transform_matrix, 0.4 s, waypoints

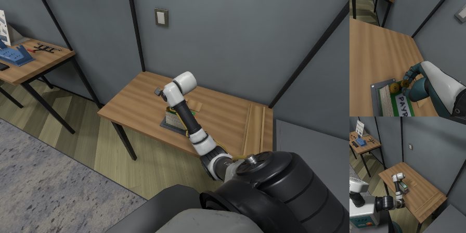R 509 -345 139, 0 0 -100, 97 -24 0, 17, tips 14 31 124, 24 63 125, 6 63 125, -10 43 56, -22 41 51. Base. Head -34 49. Camera 75 -59 660, 52 -36 -77, -56 -83 1
matrix: 0.241 0.971 -0.004 0.509 0.971 -0.241 -0.001 -0.345 -0.002 -0.003 -1.000 0.139; gripper: 0.017; thumb: 0.014 0.031 0.124; index: 0.024 0.063 0.125; middle: 0.006 0.063 0.125; ring: -0.010 0.043 0.056; little: -0.022 0.041 0.051
base: 0.000 0.000 0.000
head: -0.598 0.849

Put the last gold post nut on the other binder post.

matrix: 0.138 0.990 -0.006 0.510 0.990 -0.138 -0.006 -0.345 -0.007 -0.005 -1.000 0.139; gripper: 0.025; thumb: 0.014 0.027 0.124; index: 0.024 0.068 0.125; middle: 0.006 0.067 0.125; little: -0.021 0.041 0.052
head: -0.597 0.849
